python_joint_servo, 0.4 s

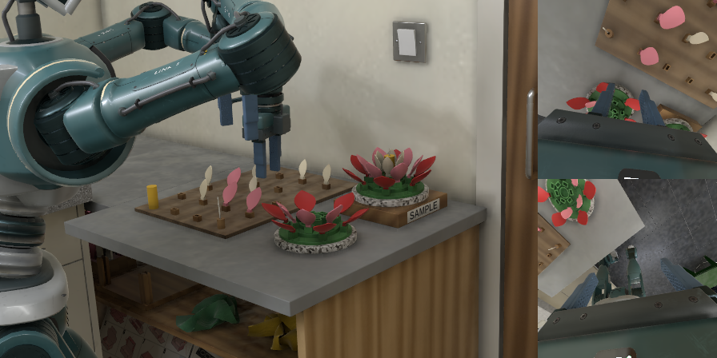R joints 116 45 -86 124 -62 98 -99, 322 -144 1148, 0 0 -100, 0 -100 0, 110. L joints 104 30 -110 96 -79 78 10, 468 123 987, -2 3 -100, 79 61 0, 43. Torso joints 426. Base. Camera -133 -1489 1472, 34 90 -28, 93 -37 -6
right.servo_j([2.027, 0.787, -1.503, 2.156, -1.080, 1.708, -1.725])
right.gripper.move(0.110)
left.servo_j([1.814, 0.526, -1.916, 1.678, -1.372, 1.367, 0.181])
left.gripper.move(0.043)
torso.move(0.426)
base.move(0.000, 0.000, 0.000)

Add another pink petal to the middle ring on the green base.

right.servo_j([2.028, 0.786, -1.503, 2.157, -1.080, 1.708, -1.724])
left.servo_j([1.807, 0.825, -1.902, 1.766, -1.456, 1.403, -0.801])
left.gripper.move(0.051)
